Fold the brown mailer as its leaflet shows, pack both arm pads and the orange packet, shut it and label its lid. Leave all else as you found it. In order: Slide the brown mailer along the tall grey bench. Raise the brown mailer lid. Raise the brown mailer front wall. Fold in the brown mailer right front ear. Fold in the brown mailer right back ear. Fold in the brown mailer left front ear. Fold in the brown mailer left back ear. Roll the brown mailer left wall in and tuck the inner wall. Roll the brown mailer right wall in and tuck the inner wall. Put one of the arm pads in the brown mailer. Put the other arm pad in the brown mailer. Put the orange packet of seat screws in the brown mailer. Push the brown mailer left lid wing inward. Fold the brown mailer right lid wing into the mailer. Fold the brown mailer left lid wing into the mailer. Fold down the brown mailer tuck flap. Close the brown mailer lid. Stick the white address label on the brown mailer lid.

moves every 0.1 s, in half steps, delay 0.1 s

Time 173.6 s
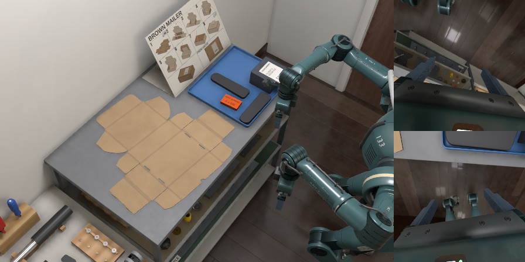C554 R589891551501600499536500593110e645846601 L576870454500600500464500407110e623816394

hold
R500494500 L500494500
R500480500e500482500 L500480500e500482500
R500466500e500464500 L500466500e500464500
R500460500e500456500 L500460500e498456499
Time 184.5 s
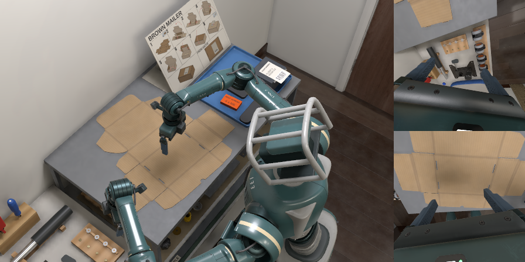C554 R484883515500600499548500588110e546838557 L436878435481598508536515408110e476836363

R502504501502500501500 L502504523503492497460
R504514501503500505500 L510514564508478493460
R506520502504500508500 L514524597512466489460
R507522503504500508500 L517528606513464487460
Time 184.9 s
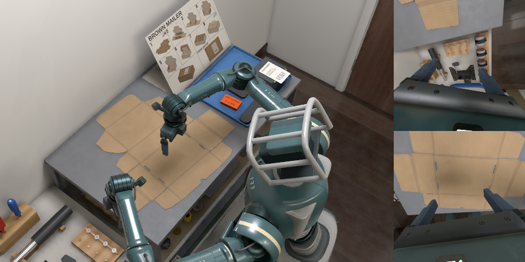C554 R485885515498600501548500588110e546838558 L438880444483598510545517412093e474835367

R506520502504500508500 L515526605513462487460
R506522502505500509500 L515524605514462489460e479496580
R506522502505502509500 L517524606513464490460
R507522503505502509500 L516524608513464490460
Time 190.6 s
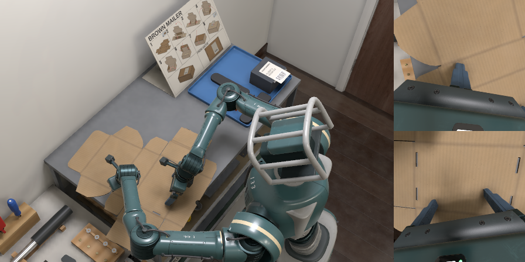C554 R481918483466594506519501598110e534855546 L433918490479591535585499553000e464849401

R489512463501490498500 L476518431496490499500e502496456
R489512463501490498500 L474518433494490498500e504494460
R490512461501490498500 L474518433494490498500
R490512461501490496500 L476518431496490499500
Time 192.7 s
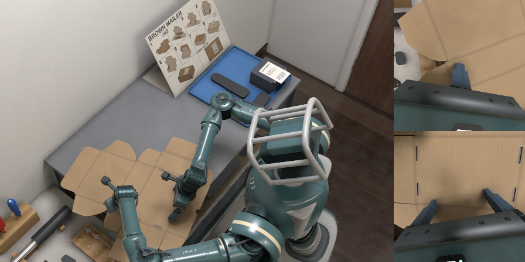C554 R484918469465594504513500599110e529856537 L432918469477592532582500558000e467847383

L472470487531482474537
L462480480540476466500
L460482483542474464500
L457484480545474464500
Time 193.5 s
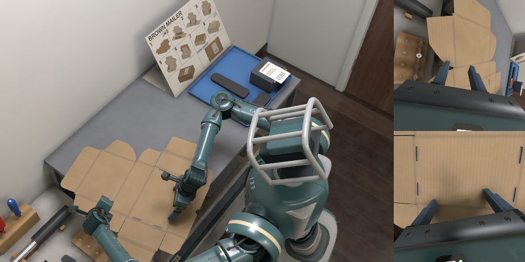C554 R484918469465594504513500599110e529856537 L419908462497570572549439562044e471858369

L432516463542474464500
L446536472531480474500
L463550485521488484500
L479560501
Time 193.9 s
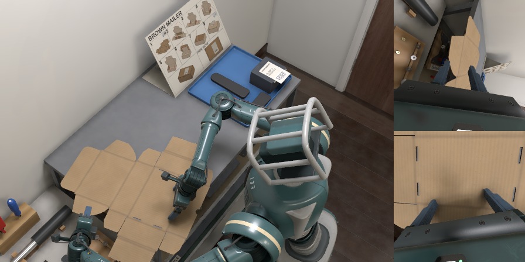C554 R484918469465594504513500599110e529856537 L406912455497548588522415547044e472869372

L490556515
L499538536
L504516552e493504531
L508502560e493496528
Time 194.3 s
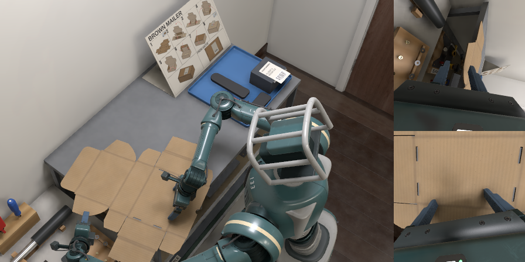C554 R484918469465594504513500599110e529856537 L404922457496544590518412544044e471876380

L507500558e494498526
L505502538e497500516
Le498498506
hold
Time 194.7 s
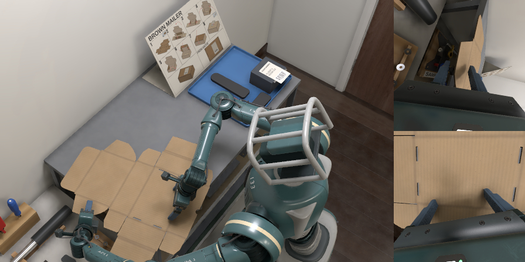C554 R484918469465594504513500599110e529856537 L405923468496544590518412544044e470876385

hold
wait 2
L498504499
hold
hold
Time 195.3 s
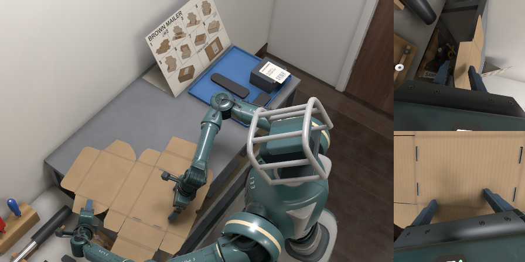C554 R484918469465594504513500599110e529856537 L405922468496544590518412544044e470875385

hold
L502474507502502504463
L508448512501506508500
L511438506502512517500
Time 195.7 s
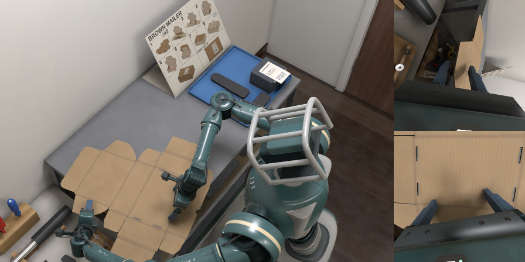C554 R484918469465594504513500599110e529856537 L406921469496544590519412544042e470875385

L514446501502518523500
L521444496505522529500
R503520503500498500500 L526438493504526534500
R504520501501498506500 L533436488504528537500
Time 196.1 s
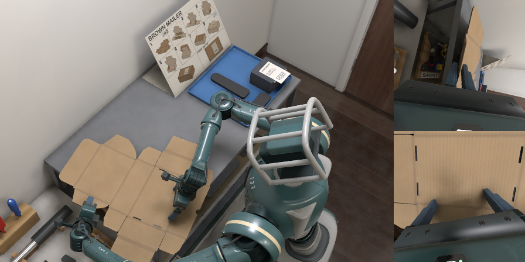C554 R484918469465594505514500599110e529855536 L409909469500542591538416539006e470870379

R504520501501498514500 L538440485505528538500
R504520501501498518500 L546446481507528539500
R503520503499498520500 L552452477509528540500
R503520503501498518500 L556460476509528540500
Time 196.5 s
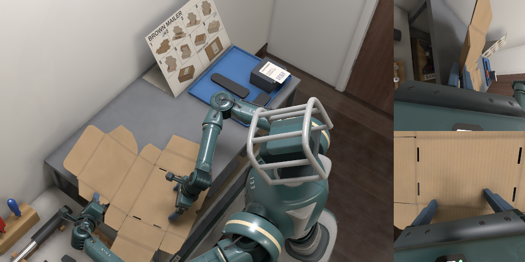C554 R484918469455589507514499599110e529855537 L417896466506540592566430526005e472866371

R503520503501498518500 L559466475510530542500
R502520501501498518500 L561472472509532546500
R502520501501498518500 L561478472512532548500
R503520500502498517500 L562486471514532553500
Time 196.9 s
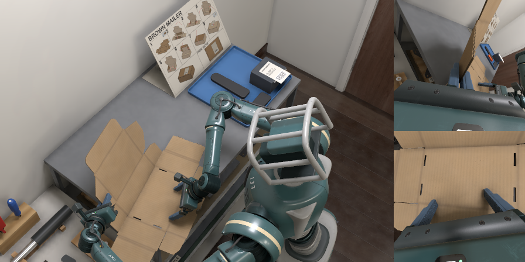C554 R484918469441581508514500599110e529856537 L429888461513537592588454506005e477865361

R503520500502498517500 L562494471514532553500
R503520500502498517500 L562502471516532554500e530492460
R503518500502498517500 L561506472517532555500
L561514472517532558500
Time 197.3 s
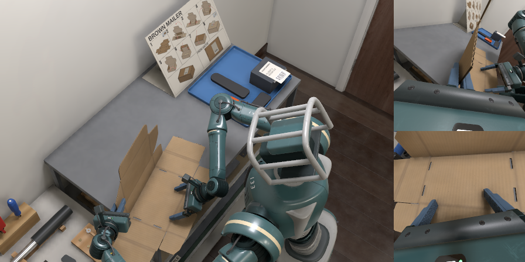C554 R484918469429570509513500599110e529858536 L442886455520534592598491482005e483864352

R503520503500500500500 L560518471517532558500
R503520503 L556524476517530552500
L549528478516526547500
L548532479517524542500
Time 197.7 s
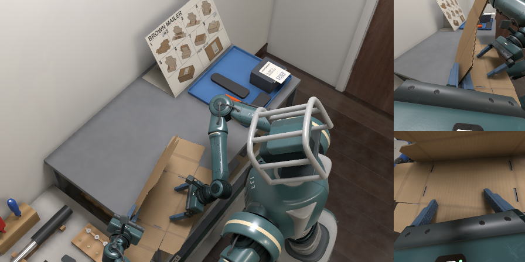C554 R484918469424565510513500599110e528859535 L454889449526532591587534463006e489863344

L542534483517524539500
L535532485514522534500
L529528490510516529500
L518518494506510518500
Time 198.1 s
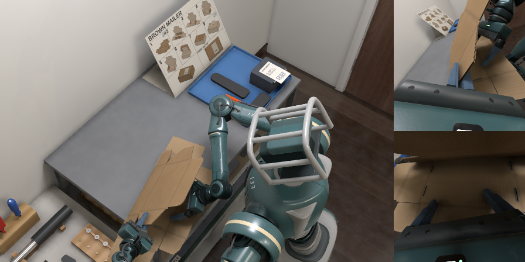C554 R484918469424565510513500599110e528859535 L463895446532529590566561457006e493863341

hold
L503504500
hold
L500502500498502496504
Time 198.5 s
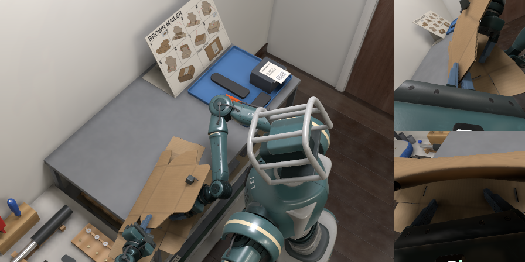C554 R484918469424565510513500599110e528859535 L465897445532529590559568457007e494862340

L491492505493498487500
L473476511487494474500
L454464519481488459500
L439460525476482450500
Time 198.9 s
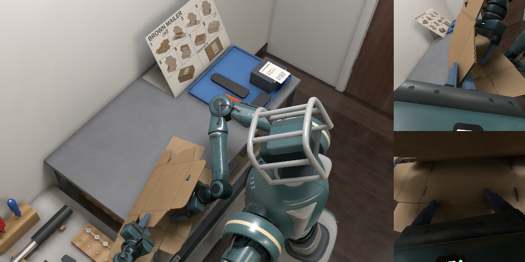C554 R484918469424565510513500599110e528859535 L463895446533529590566561455011e493863342

L425464532471478440500e454510548
L415470535469476434500e448506558
L414482536469474431500
L415492535470472432500
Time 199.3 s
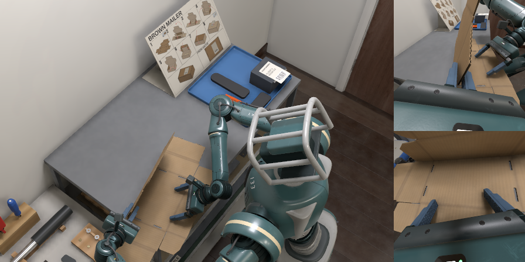C554 R484918469424565510513500599110e528859535 L447886452534533588591513460011e481866355

L421504534471472438500
L429512530473474442500
L442518527476478450500
L452520521481482459500
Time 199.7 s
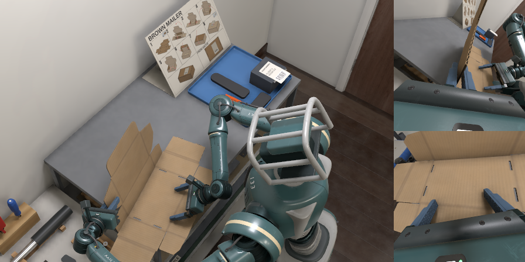C554 R484918469424565510513500599110e528859535 L433887458533536587593470477011e474866365

L472514513489488476500
L488508506
hold
hold
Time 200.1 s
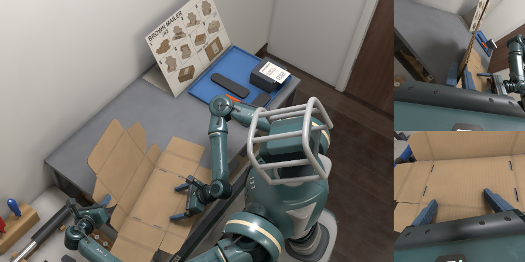C554 R484918469424565510513500599110e528859535 L427889461533537587586451489011e471866373

R502520504499500494460 L501514470
R503520503499500494460 L504524441500502503500
R502520501499500494460 L505526430501514514500
R502518501499500492460 L508524437505528529500
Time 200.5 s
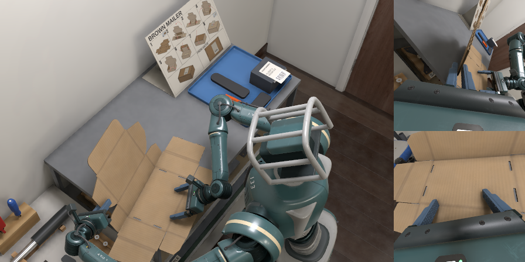C554 R484918469424565510513500599100e528859535 L427892455532538587587452488011e473867369

R505508504498504480460 L508522442508544545500
R506494505495508468460 L508520445508552553500
R510480503492510462460 L513518452509558559500
R519470502492512465460 L520518457509560562500
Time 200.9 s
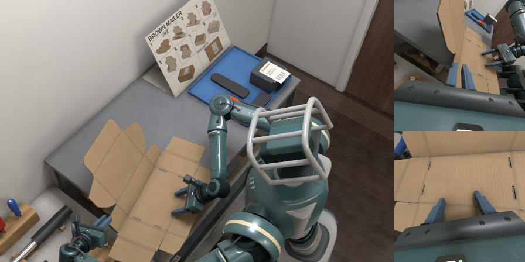C554 R485917469433573511515500599064e528857536 L429896443543544578590479462011e473867369

R534472502492514468460 L526516465509558562500e500484490
R546476504492516468460 L533518475509558562500e509484476
R552478506491518470463 L543518488511558560500e514490470
R552480506491518470500 L548516498511558560500e516494467
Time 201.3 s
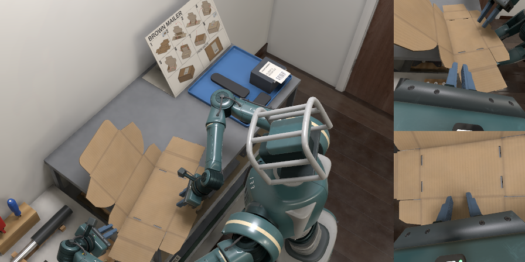C554 R492912470453588511525501597028e529853537 L434900435550561562567519428011e473864367

R554484503490516471500 L550516505511558560500e516492467
R554492500491514472500 L550518512510556557500
R555506498493510477500 L549518529510550552500
R553520494495506481500 L548518546509542543500
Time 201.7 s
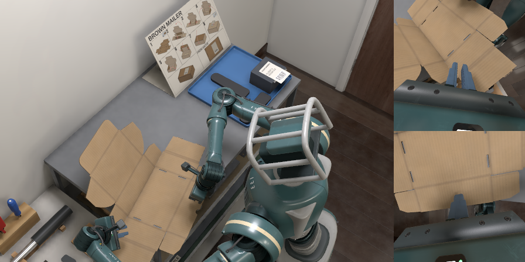C554 R503908471474596509536501593000e530854540 L445903436542577547518544412011e477863360

R556532491494504485500 L549520570506532533500
R550536492494502488500 L548520587504524527500
R532526495496500492500 L547520597505522522500
L544520598504520521500
